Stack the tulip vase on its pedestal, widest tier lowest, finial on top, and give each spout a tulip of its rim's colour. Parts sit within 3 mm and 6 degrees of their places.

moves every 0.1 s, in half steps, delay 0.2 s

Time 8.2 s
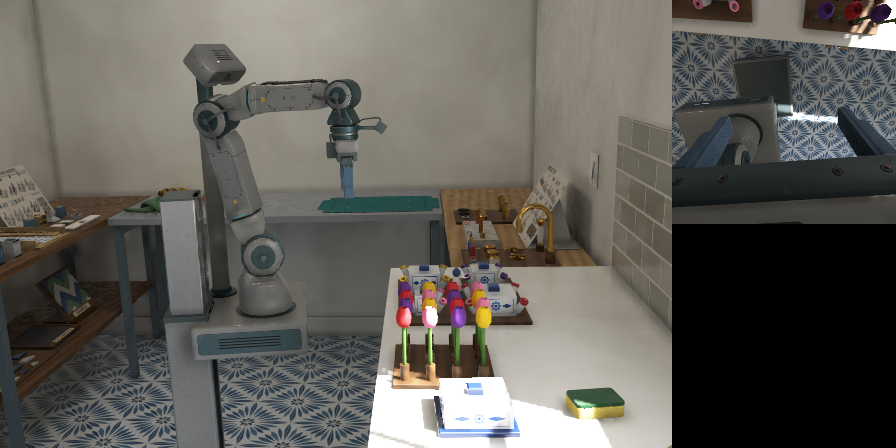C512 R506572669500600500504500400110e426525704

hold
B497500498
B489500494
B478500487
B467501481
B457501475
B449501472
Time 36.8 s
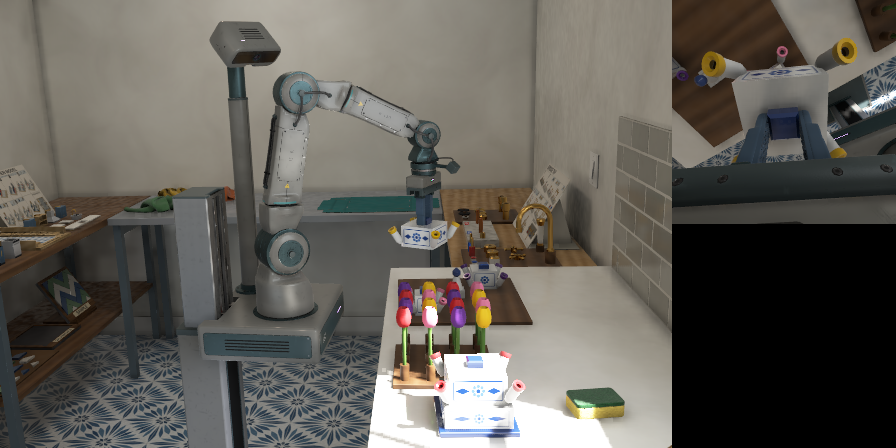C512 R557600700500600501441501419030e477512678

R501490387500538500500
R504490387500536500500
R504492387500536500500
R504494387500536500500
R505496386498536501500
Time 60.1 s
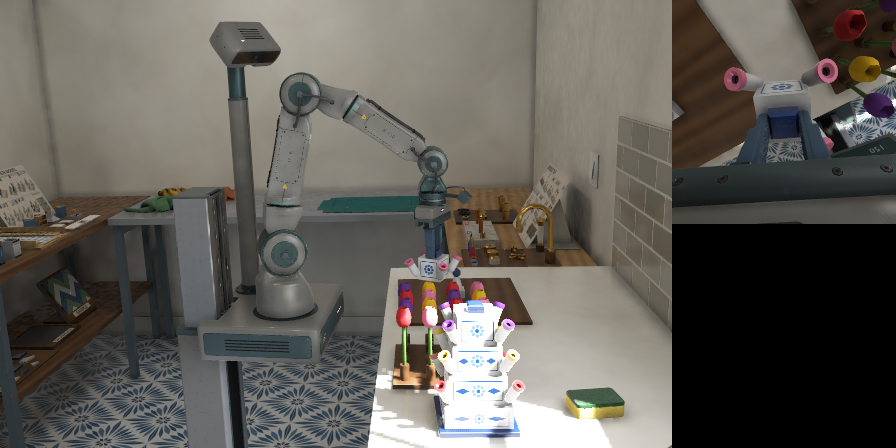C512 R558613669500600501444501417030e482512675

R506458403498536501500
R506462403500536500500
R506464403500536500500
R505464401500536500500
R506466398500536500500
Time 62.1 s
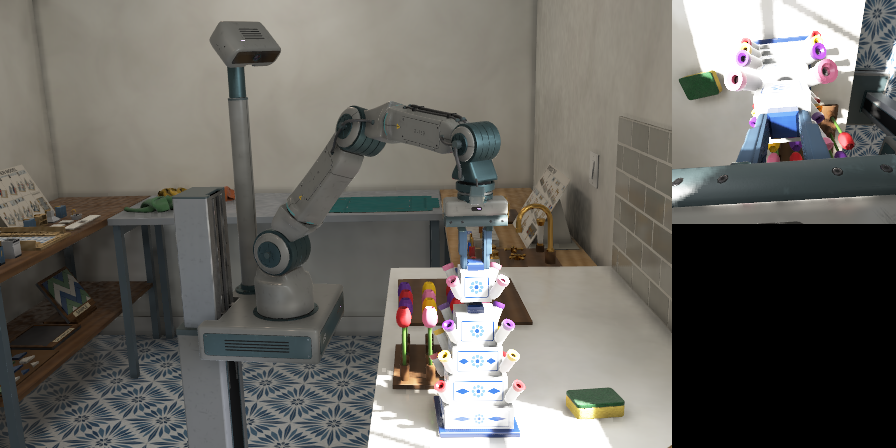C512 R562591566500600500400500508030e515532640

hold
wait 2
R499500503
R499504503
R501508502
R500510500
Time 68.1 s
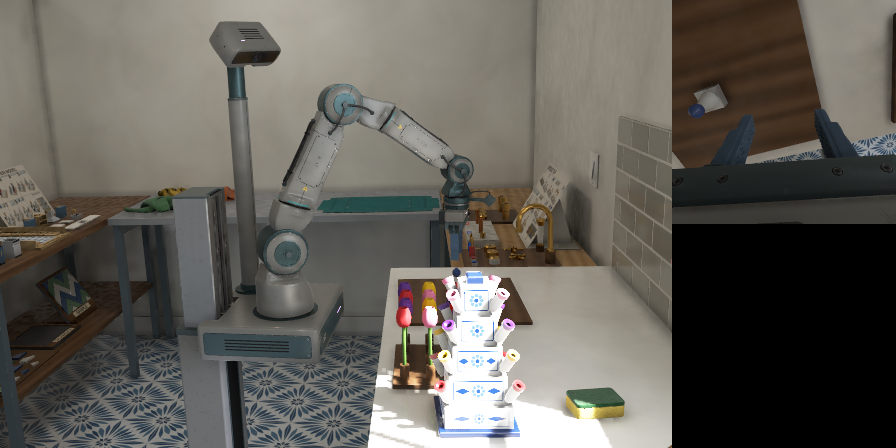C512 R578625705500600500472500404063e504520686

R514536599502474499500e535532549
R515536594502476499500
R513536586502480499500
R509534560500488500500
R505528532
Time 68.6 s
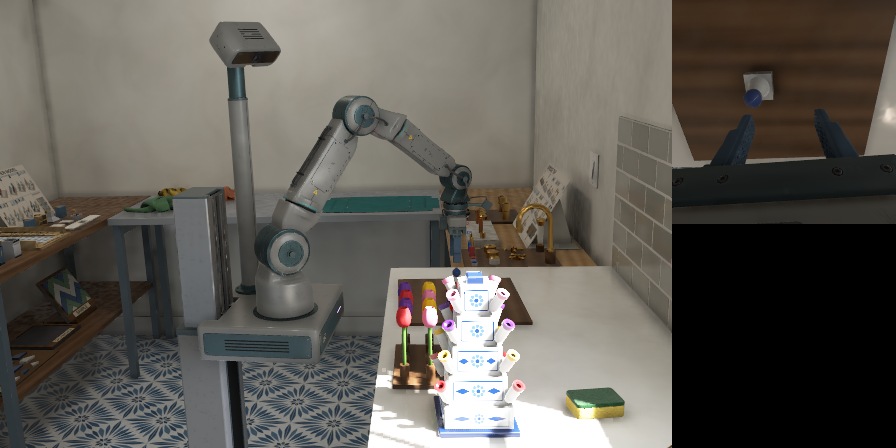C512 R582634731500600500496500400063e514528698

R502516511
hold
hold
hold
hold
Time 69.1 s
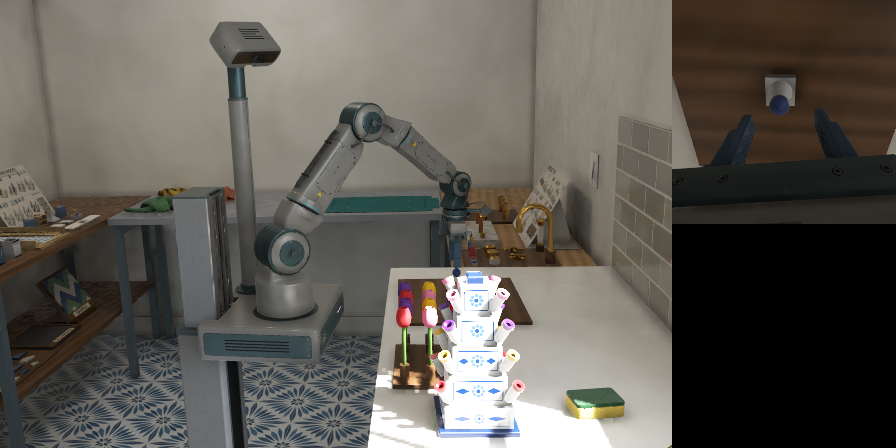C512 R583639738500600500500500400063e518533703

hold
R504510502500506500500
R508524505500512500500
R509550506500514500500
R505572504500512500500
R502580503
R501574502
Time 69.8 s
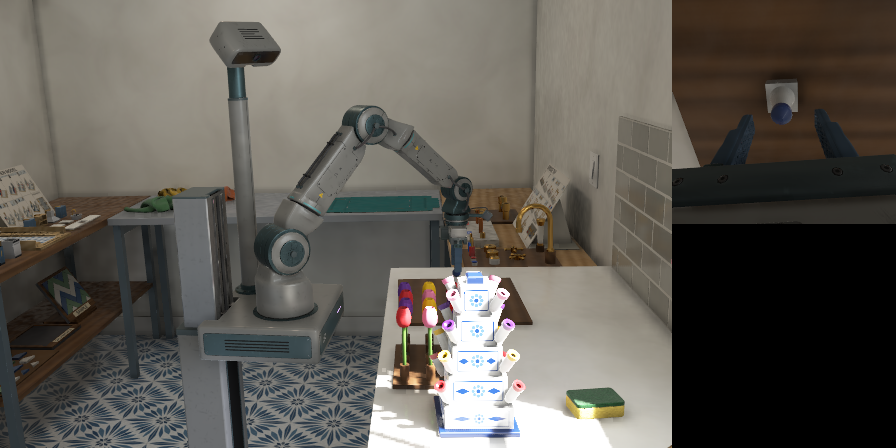C512 R584645739500600500493500400063e521536705

R500556500
R499538498
R499518498
hold
hold
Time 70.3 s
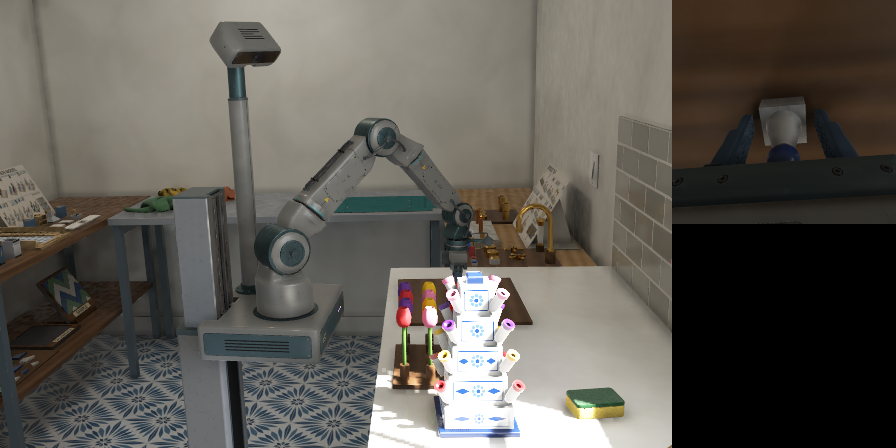C512 R585662739500600500490500400063e528544709

R500500500500500500460
R500500500500500500460
R500500500500500500460
R500500500502500499490
R499492498500500500490
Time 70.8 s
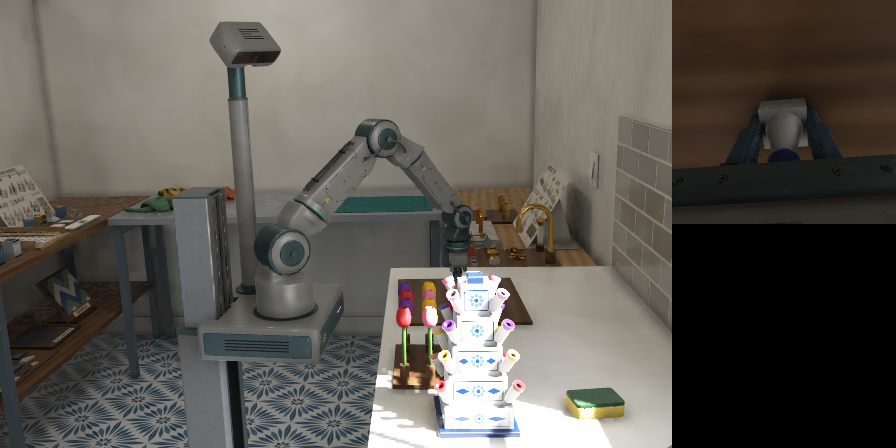C512 R585663739500600500490500400044e528544710

R499476498500500500490
R501464486
R498460462
R498458436
R497454415
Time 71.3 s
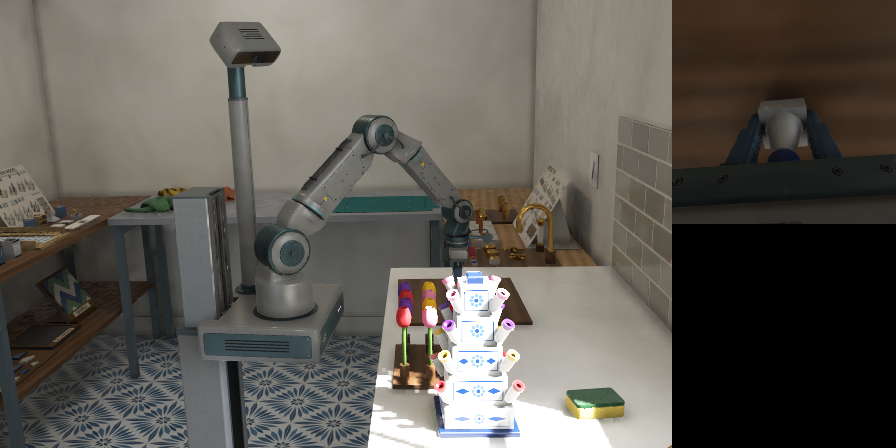C512 R584658737500600500490500400044e526542708

R494450403
R494450398
R492450399500504500500
R492450399498514501500
R492450399498522501500
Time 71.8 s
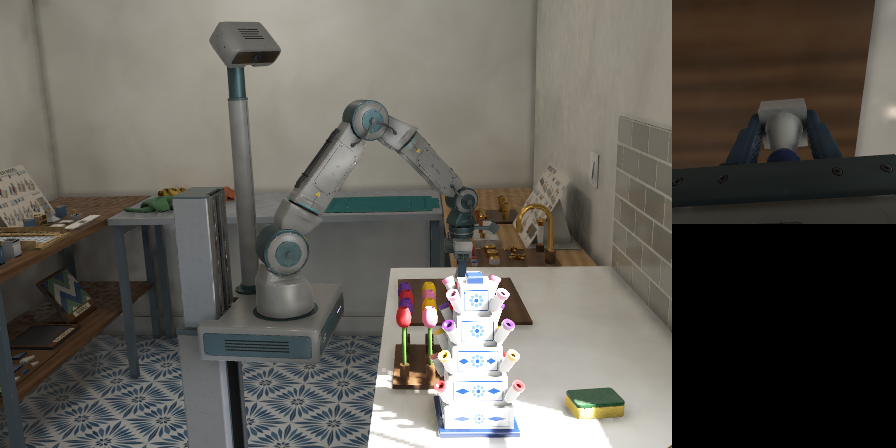C512 R583645712500600501490501401044e520531694

R490450400500526500500
R490450400500528500500
R490450400498530501500
R490452400498532501500
R490452400500534500500
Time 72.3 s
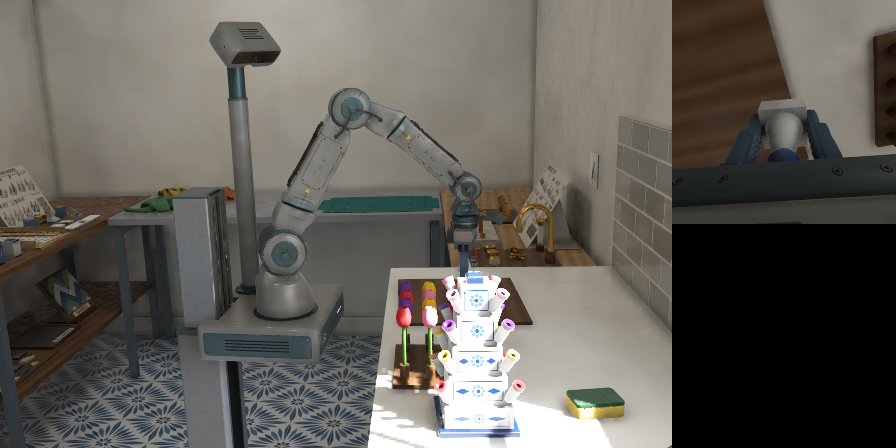C512 R581631685500600501468501405044e510523682

R489450399500534500500
R488450400498536501500
R489452401498536501500
R489454401500536500500
R487454398500538500500
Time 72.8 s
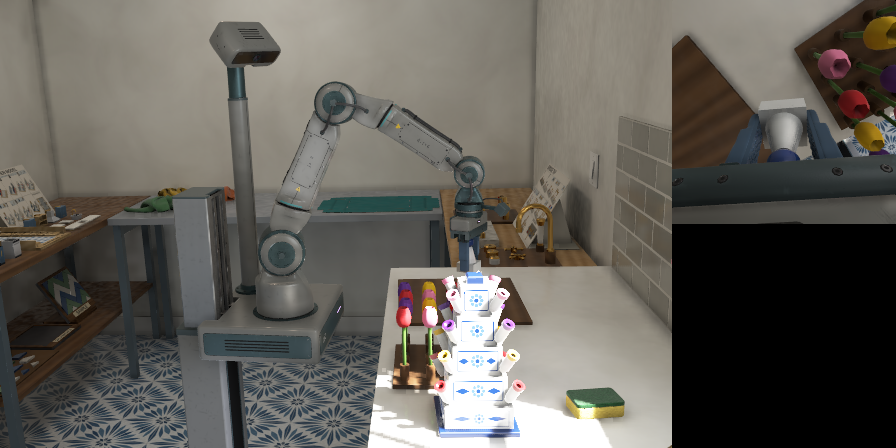C512 R578618658500600500439500421044e502519674

R487454398500538500500
R486454401500536500500
R485456399498536501500
R484458397498536501500
R484458397500536500500
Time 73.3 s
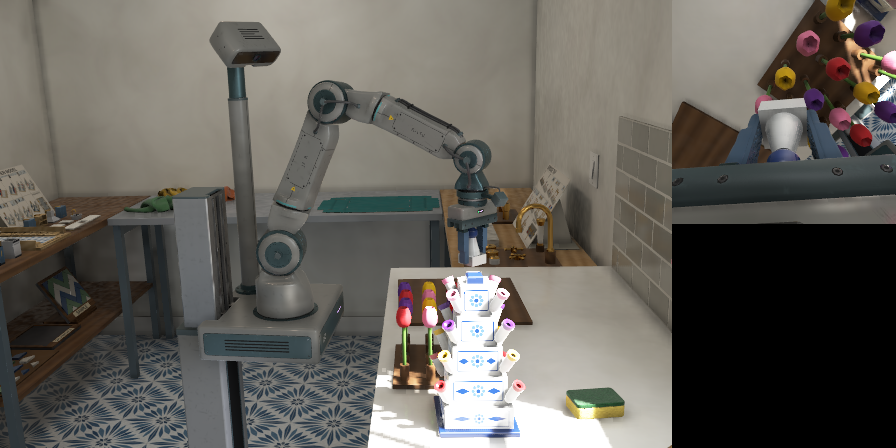C512 R574606631500600501416501446044e500518668

R484460397500536500500
R484462397500536500500
R483464396500534500500
R482466394498532501500
R480470395497530499500
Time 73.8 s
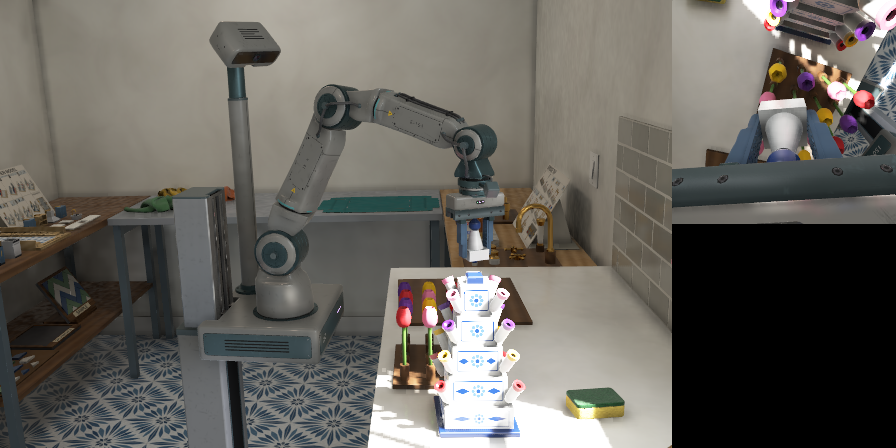C512 R570595603500600501402500478044e504520660

R478476396499528498500
R477482397500524500500
R477492401500520500500
R483504423500514500500
R490512457
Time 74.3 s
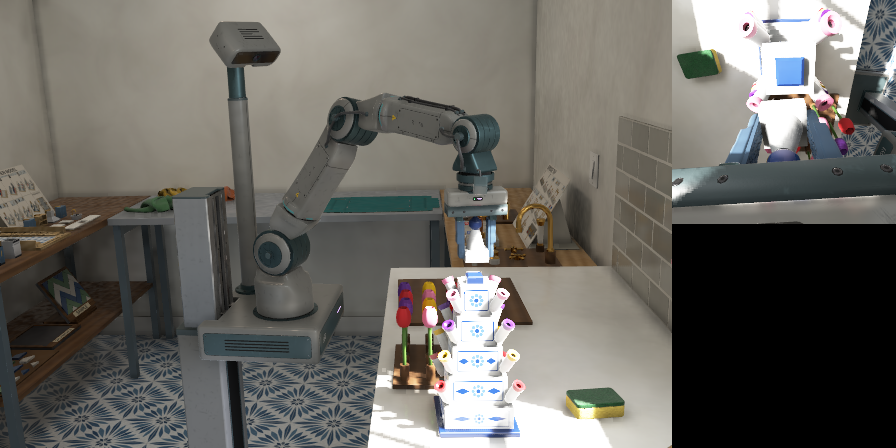C512 R564588575500600500400500504044e511528647

R495512484
R499506498
hold
R500500500
hold
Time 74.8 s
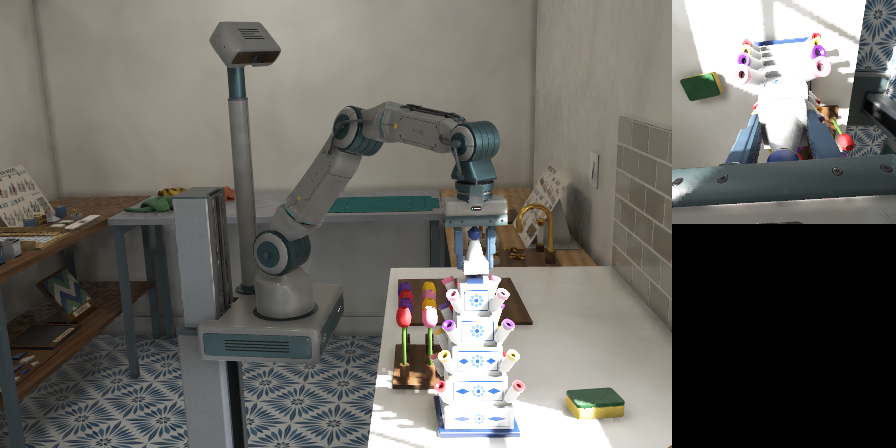C512 R562590566500600500400500508044e514532639

hold
R498500501
R498504501
R500508500
R500510500
R500512500
R500510500
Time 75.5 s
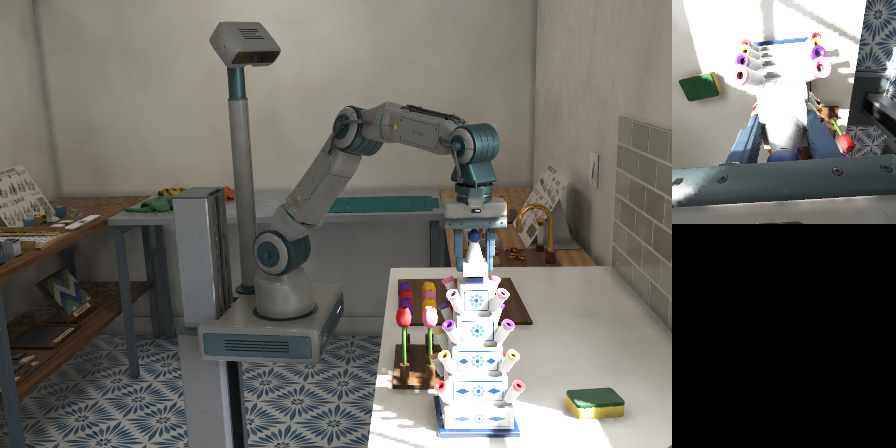C512 R562591566500600500400500508044e514532639

R500510500
R500512500
R500512500
R500510500
R500506500
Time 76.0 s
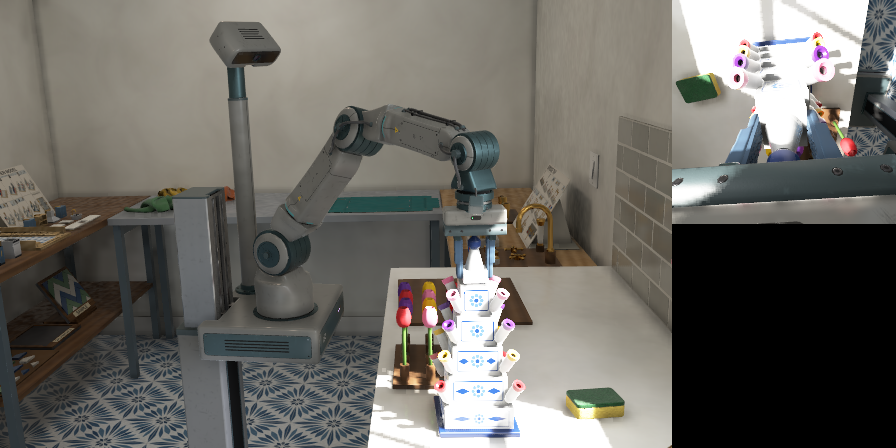C512 R562595566500600500400500508044e514532639

hold
R500504500
hold
R500500500
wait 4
R500500500500500500519
hold
hold
hold
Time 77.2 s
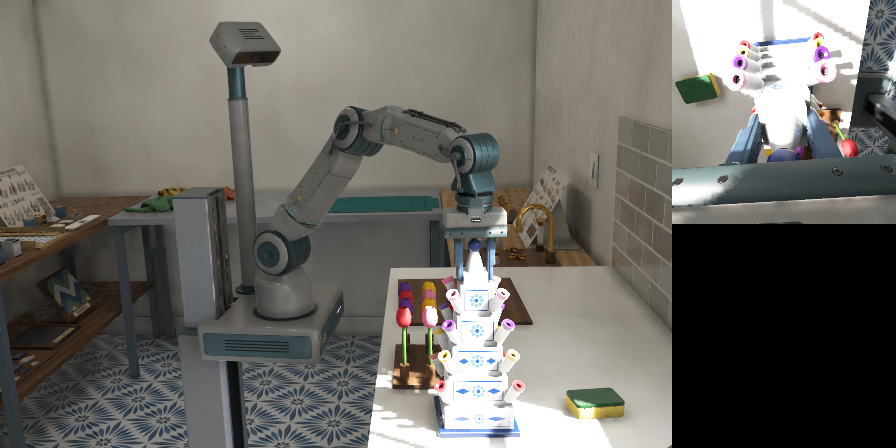C512 R562595566500600500400500508049e514532639

R500490500
R500470500
R499462503
R498468508
R501480528
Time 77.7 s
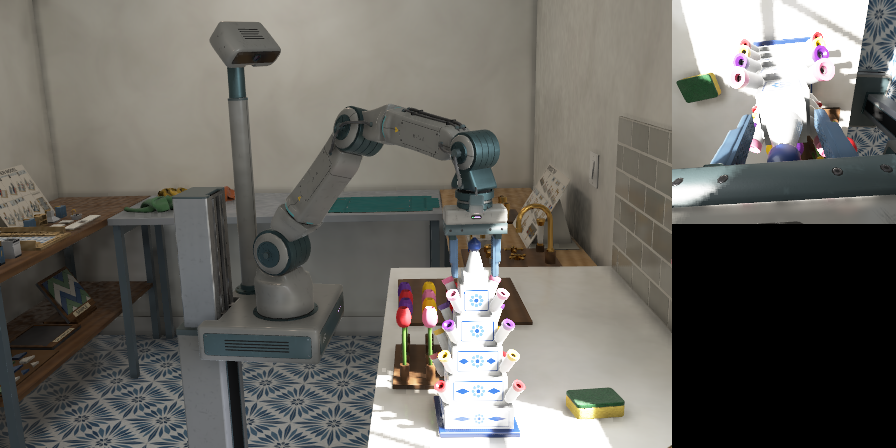C512 R562593566500600500400500508063e514532639

R502490557
R500496584
R496496601
R491496608500498500500
R487496609500496500500
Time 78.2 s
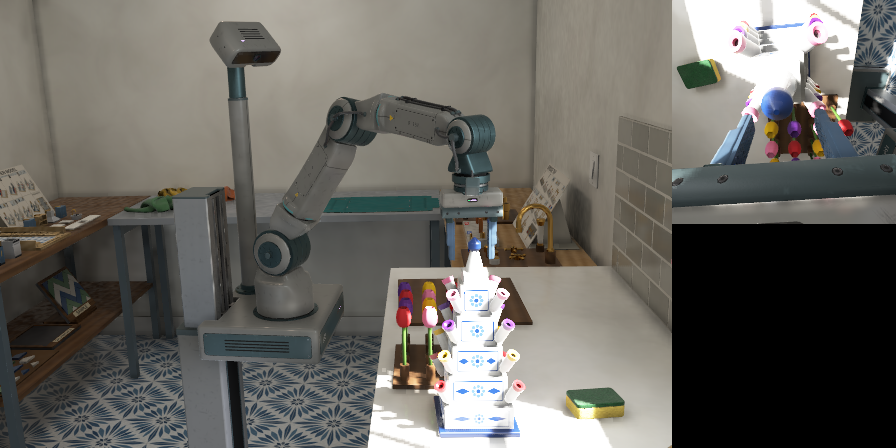C512 R562588577500600500400500508063e509526647

R485494610500490500500
R483492609500484500500
R481492608501478502500
R481492608501474502500
R481490608500474500500
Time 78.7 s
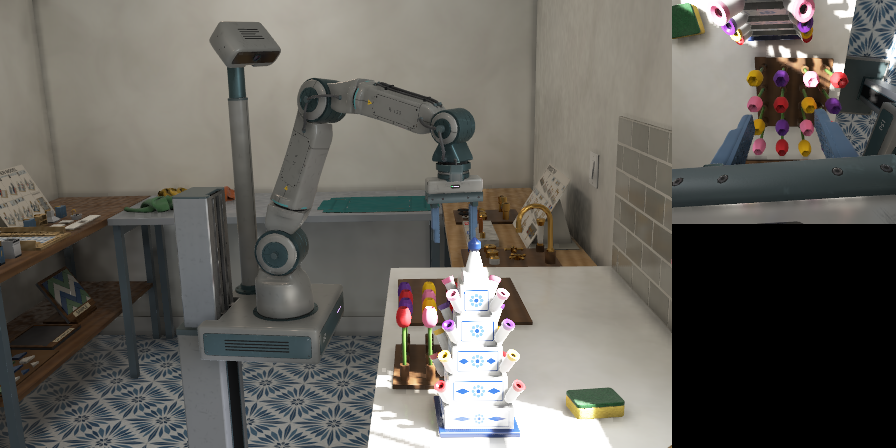C512 R558587607501600499400501501063e492515664

R477488608500472500500
R474488607501470502500
R476488606503470501500
R478488605503472501500
R476488606501472502500
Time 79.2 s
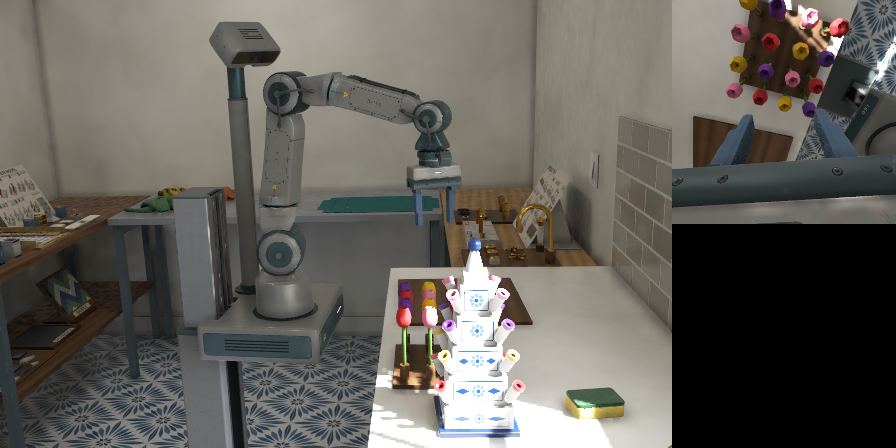C512 R552584636501600499403500475063e473511671

R476488606500472500500
R476486606500472500500
R473486606501474502500
R476486606503476501500
R478488605503480501500
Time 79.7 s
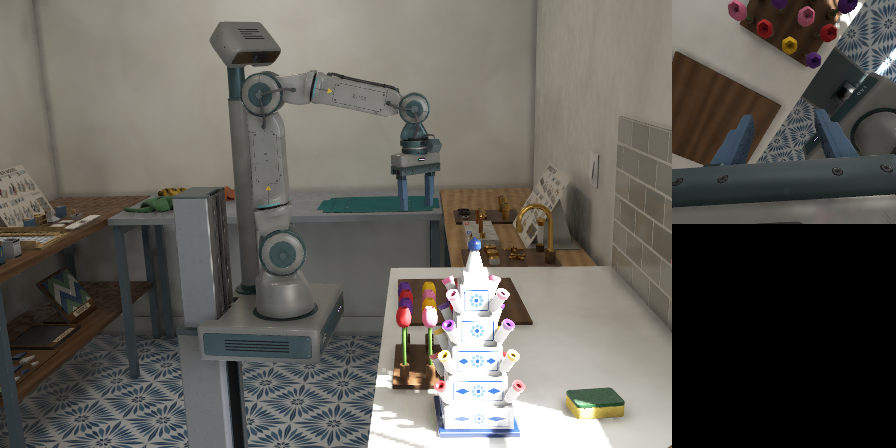C512 R546581665501600499413500450063e459511672

R476488606501486502500
R479490592500492500500
R486494569
R492496540
R498498515
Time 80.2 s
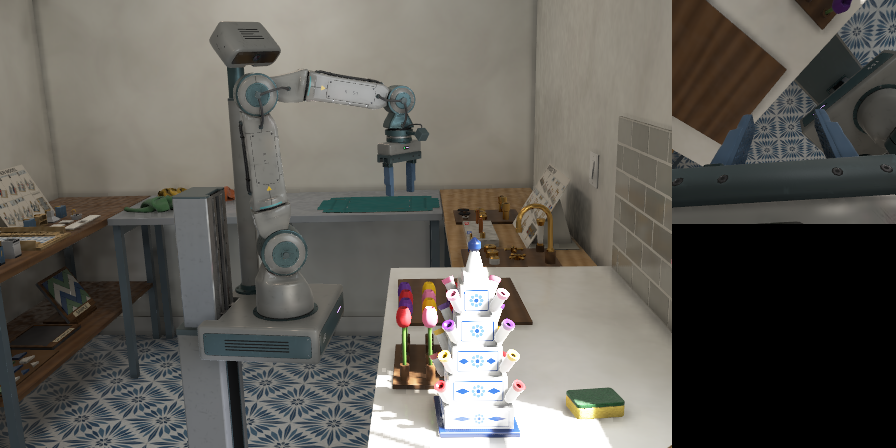C512 R539578693500600499423500437063e455511672

hold
hold
R500500500
hold
B498500498
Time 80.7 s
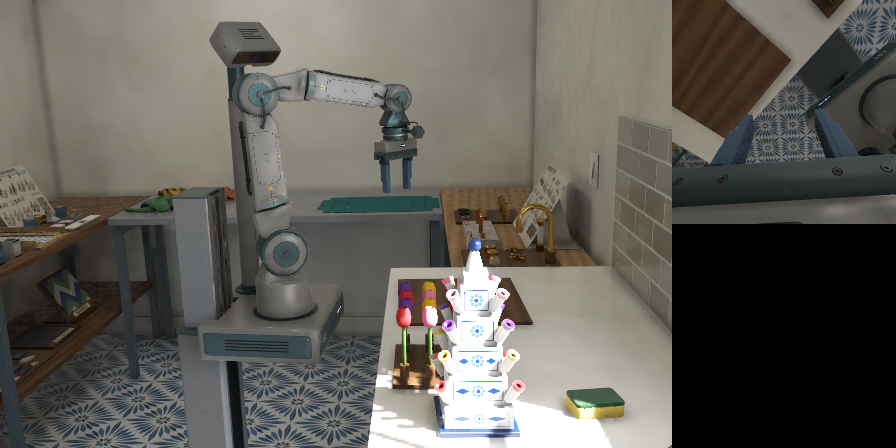C512 R538577698500600500423500437063e455511672

B491500492
B481500482
B470501472
R496498498 B461501463
B453502457
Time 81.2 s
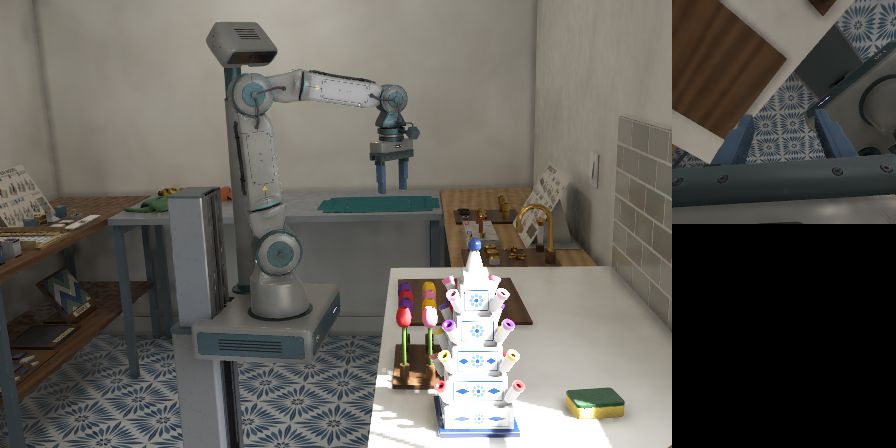C512 R534577696500600500421500439063e451511673

B447502451
B441503445
B436504441
B433504438
B432504439
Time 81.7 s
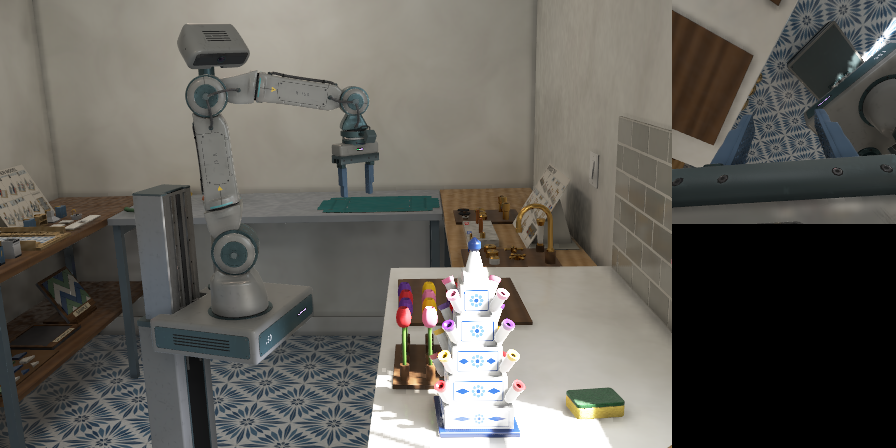C512 R509577688500600500411500455063e425511680

B432504439
B434504440
B437504443
B441503447
B447503453
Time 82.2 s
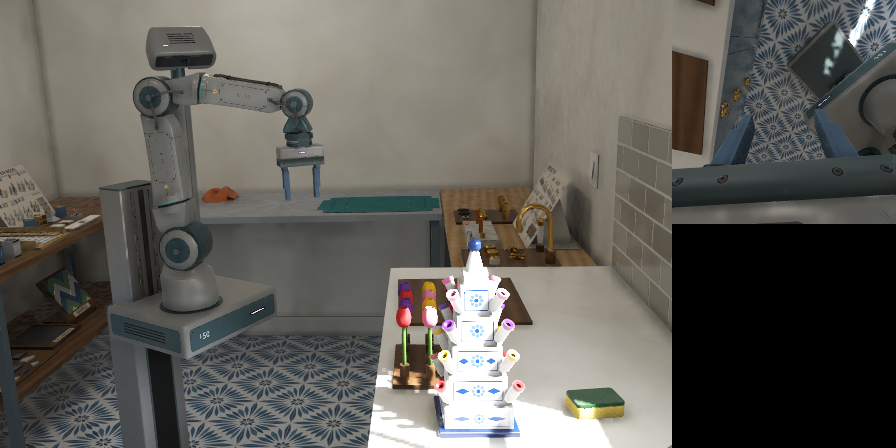C512 R475577685500600500403500477063e391511697

B455502460
B463502467
B472501476
B482501484
R503500501 B492501494
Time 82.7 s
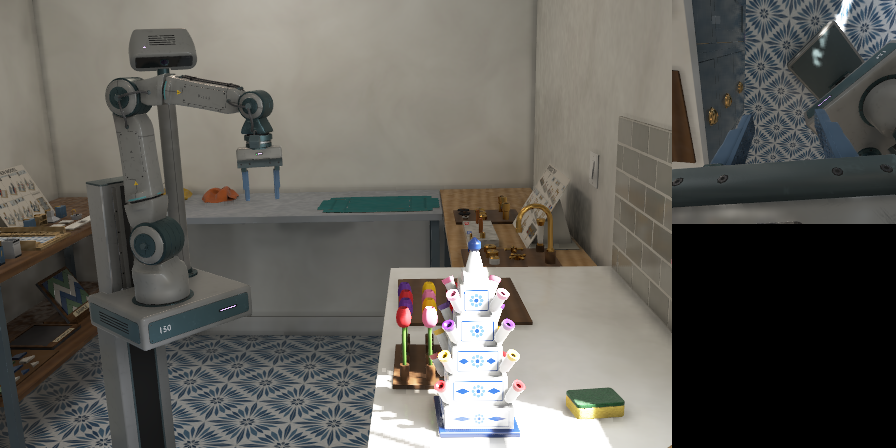C512 R451577688500600499400500493063e370511714

B502501495
B512501489
B522500478
R501502494 B531500466
B539499458
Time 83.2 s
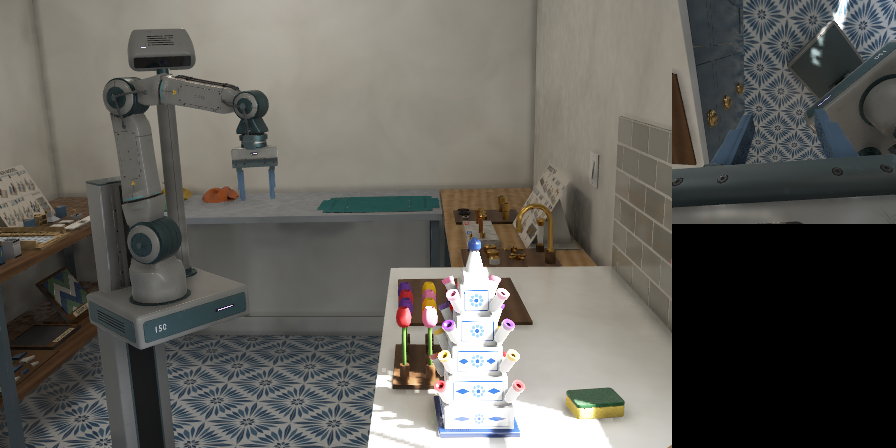C512 R450577686500600499400500495063e367511716

B547498452
B554497446
B559497443
B564496440
B567495437
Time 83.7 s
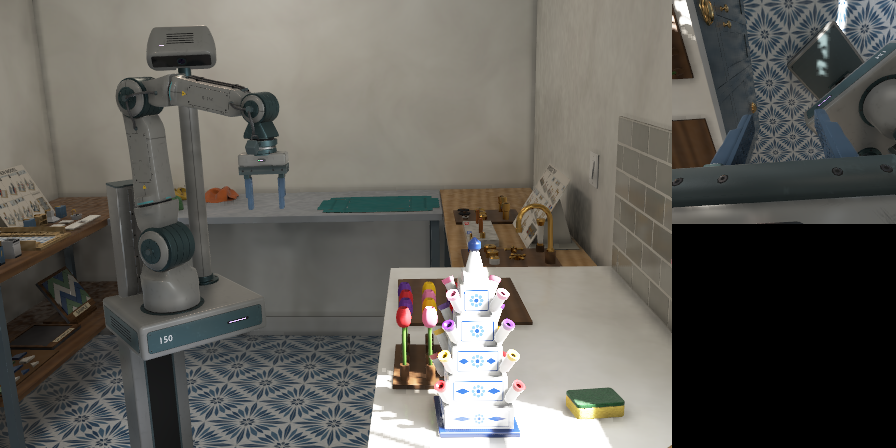C512 R459577654500600499401500511063e380511699

B569495436
B569495438
B568495440
B565495442
B561496447
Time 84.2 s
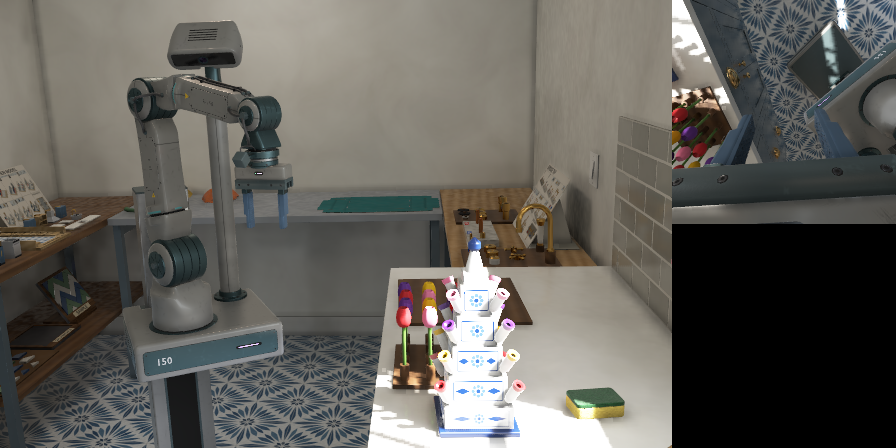C512 R462577605500600499406500534063e396511667

B556496453
B550497458
B543497464
B535498472
B526498480
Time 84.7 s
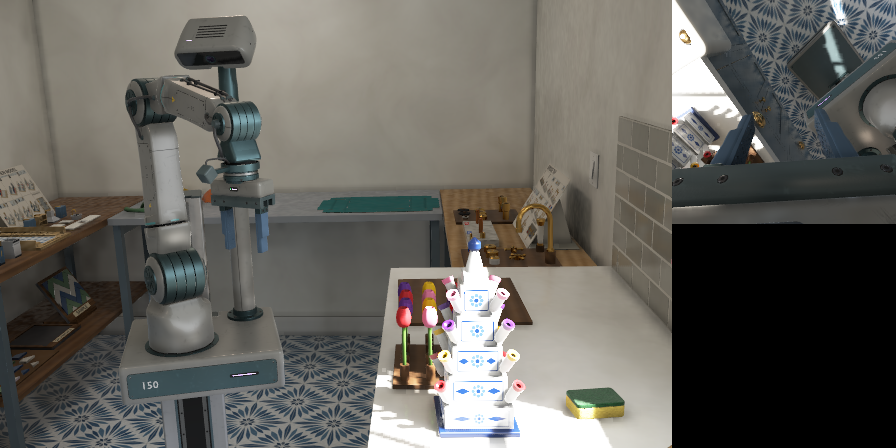C512 R456577564500600500414500551063e403511636

B516499489
B507499496
R500498504 B502499502
B502499509
B505499517
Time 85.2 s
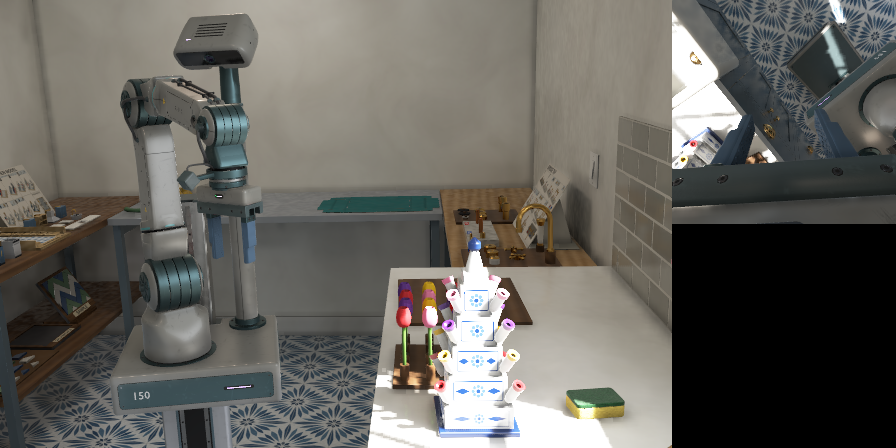C512 R453577551500600500417500556063e404511624

B508499526
B510499535
B512499544
R503500501 B515499552
B517500560
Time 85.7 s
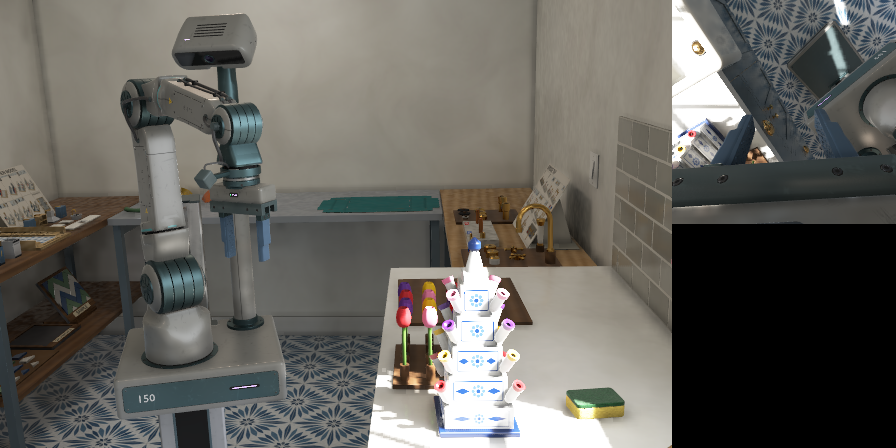C512 R461577552500600499412500547063e406511619

B518500569
B519500575
B520501579
R500500500 B522501584
B523501588
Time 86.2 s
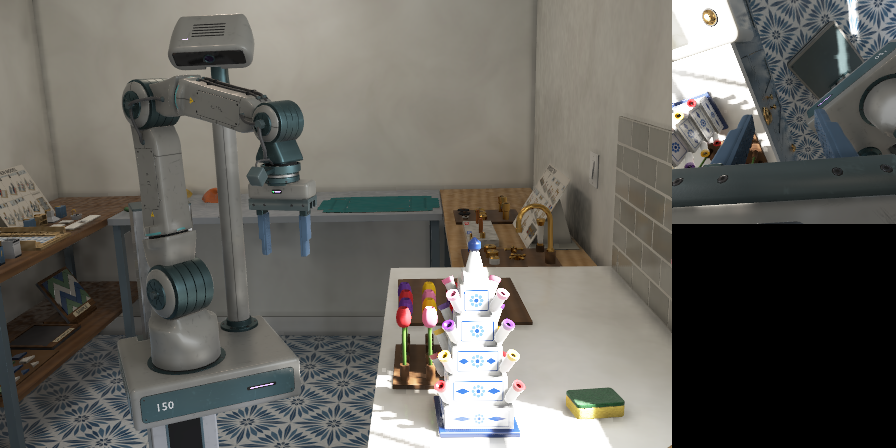C512 R477577556500600499404500529063e409511612

B524502591
B525502594
B525502594
B525502594
B525503594
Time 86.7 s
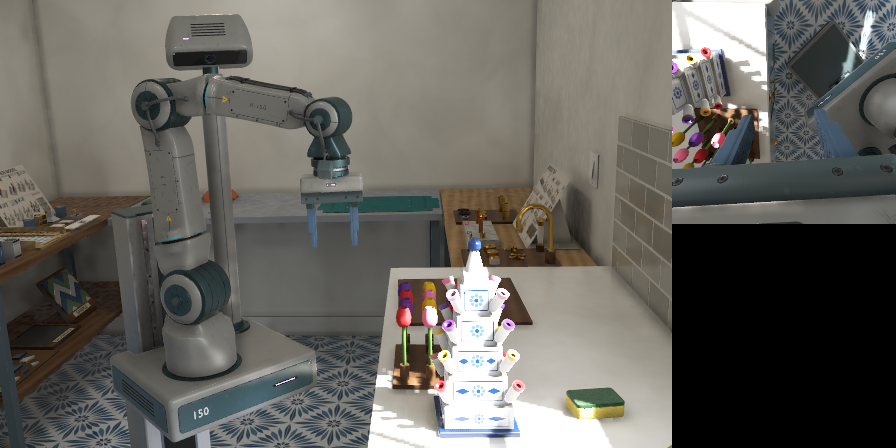C512 R501577569500600500400500496063e419511599

B525503591
B524503587
B523503582
B521503578
B520502572
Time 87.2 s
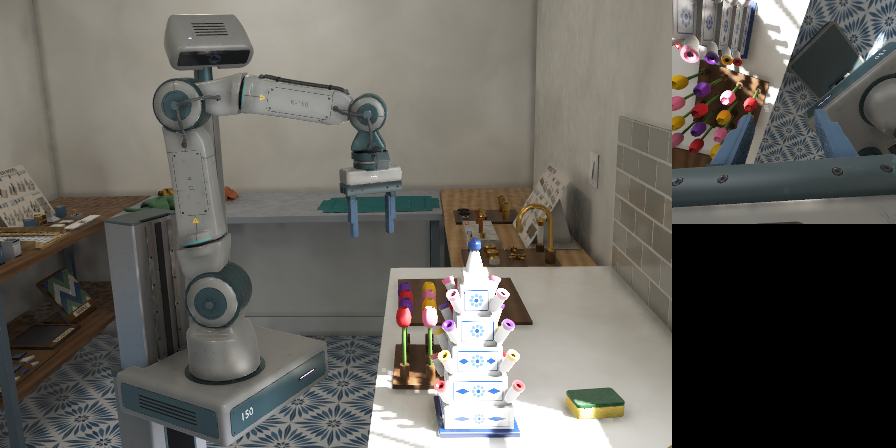C512 R517577587500600500405500468063e429511593

B519502566
B518502560
B515502553
B513502544
R499500498 B511502536
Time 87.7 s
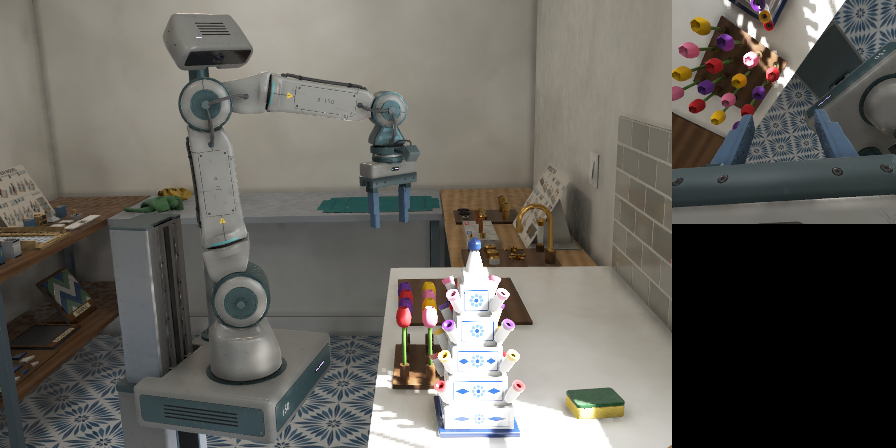C512 R527577605500600500416500446063e440511589

B509501529
B506501521
B504501513
hold
hold
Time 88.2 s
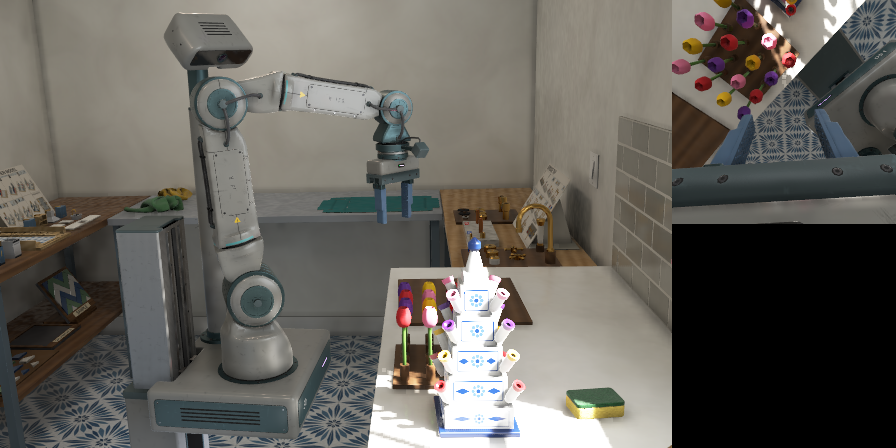C512 R529577615500600500423500436063e446511588

R499500498
hold
hold
hold
R501508497500500500482 B500500500
R503520493500502500500
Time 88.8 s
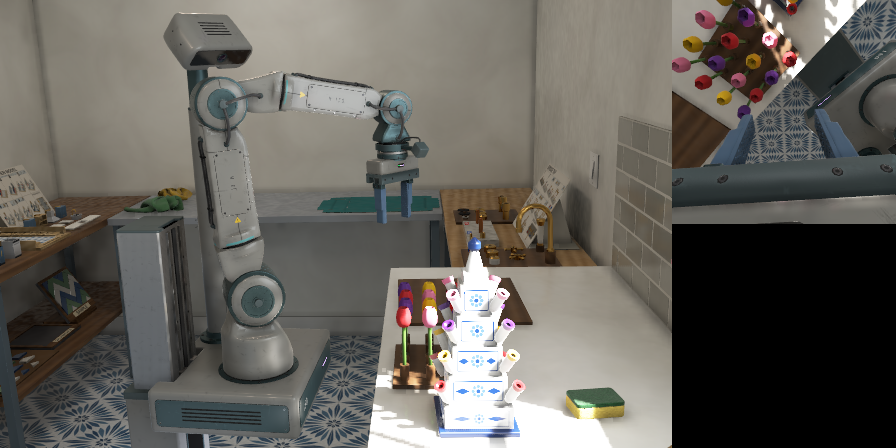C512 R529577615500600500423500436063e446511588

R506548487496508498500
R508578479492516495500
R509594473489522493500
R509600469486524492500
R506602471486524492500
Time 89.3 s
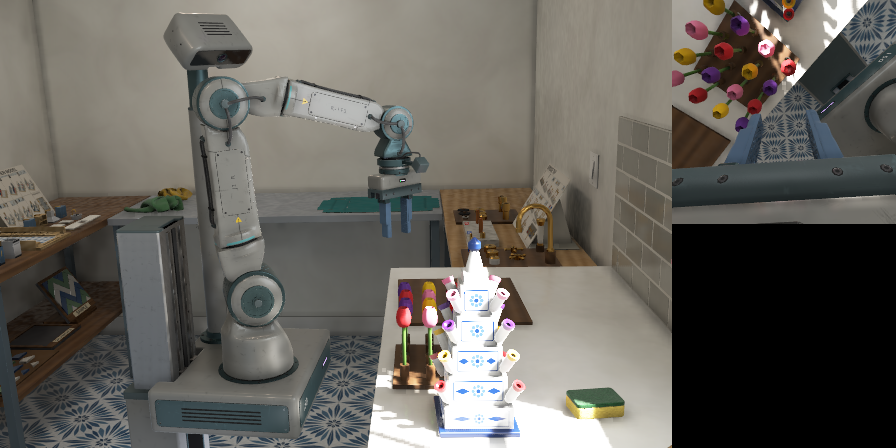C512 R530587612502600497419500441045e447511589

R505596474489522493500
R503576482492516495500
R502554492495510496500
R499528498
hold
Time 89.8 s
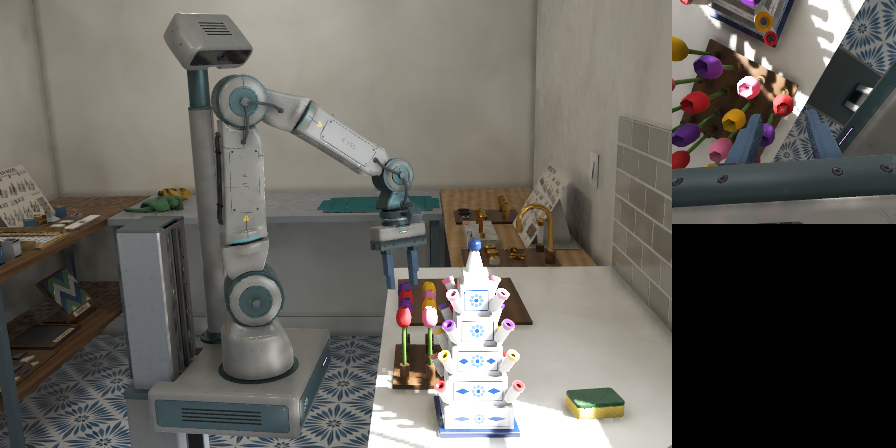C512 R532613605506599485409499458045e457511592

hold
hold
R502516499
R502536499
R503556501
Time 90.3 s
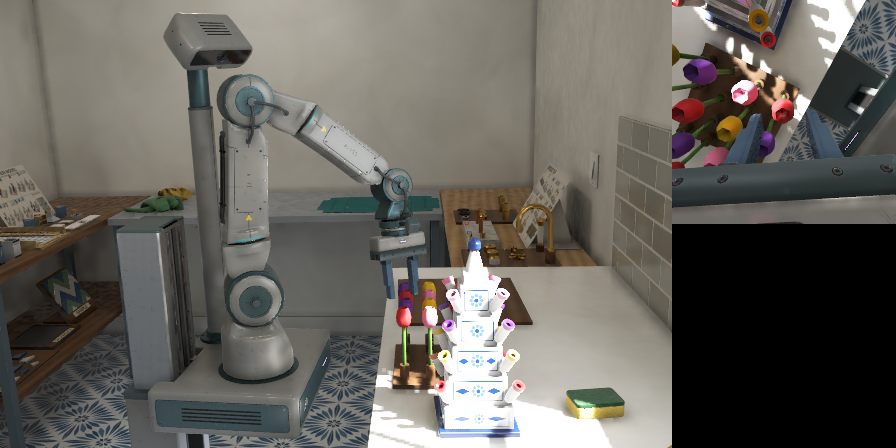C512 R532617605507598484408500460045e458511592

R503564501500502500497
R500554500
R500536500502500499497
R497518499502500499497
R499506498500500500497
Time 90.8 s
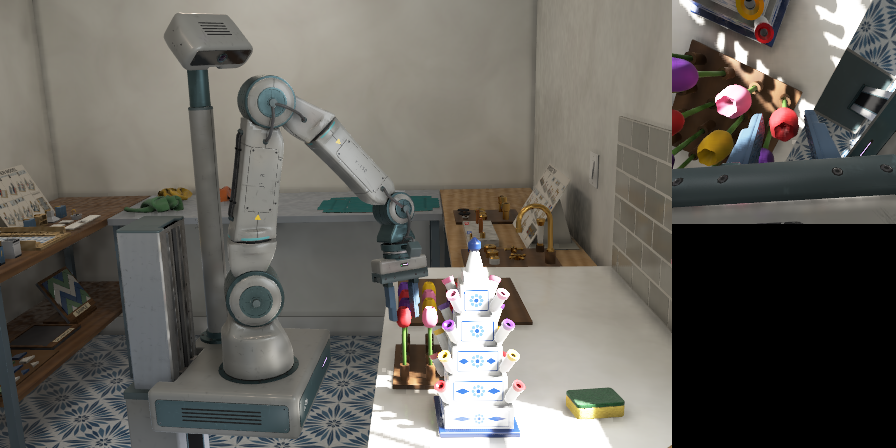C512 R533630605506598484408500461042e469512594

R500500500500500500497
R501500502500500500497
R500500500500500500497
R500498500500500500497
R500498500500500500497
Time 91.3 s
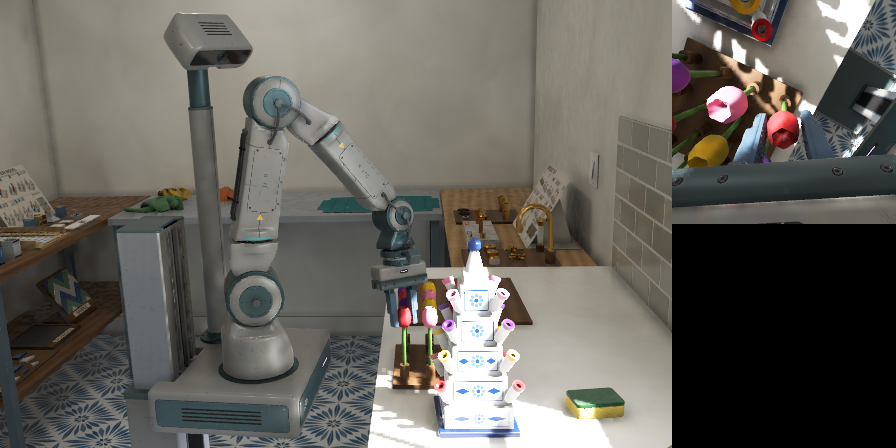C512 R533632605507599484408500461034e471512594

R500500500500500500497
hold
R500500500500500500497
hold
R500496500500500500497
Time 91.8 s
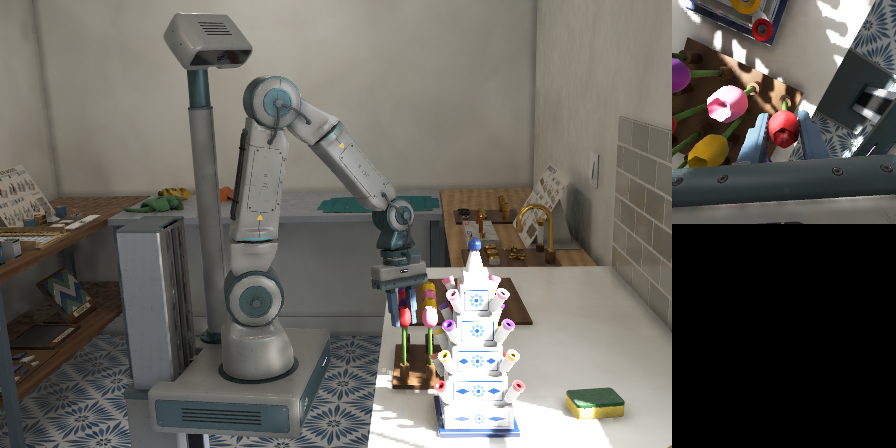C512 R533632605507599484408500461029e471512594

R500476500
R500452500500500500497
R499438498
R499438494
R495450477500500500497
